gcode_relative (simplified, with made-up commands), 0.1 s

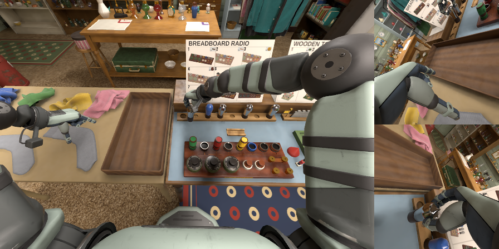R 570 -2 921, 1 1 -100, 78 63 1, 32, tips 13 17 104, 20 62 105, 5 61 105, -8 34 49. L 402 387 975, 0 0 -100, -86 50 0, 61, tips 12 11 103, 13 -89 104, 5 -36 62, -9 -34 55. Base. Camera 127 14 1396, 59 0 -81, 2 -100 1

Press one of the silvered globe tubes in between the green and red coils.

T1 G91 G1 X-19.3 Y-10.3 Z1.5 A0.0 B0.1 C-1.3 S17.7
T2 G91 G1 X0.0 Y0.0 Z0.0 A0.0 B0.0 C0.0 S61.3
